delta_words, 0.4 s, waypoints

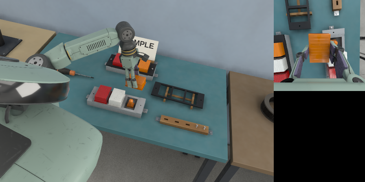R 65 778 861, 25 96 -10, -35 -1 -94, 55. Base. Camera 894, 7 70 71, 100 -10 0

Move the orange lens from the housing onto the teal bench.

R right 2 down 57 away 58 tipaway 1 tipleft 2 close 4 B500500500
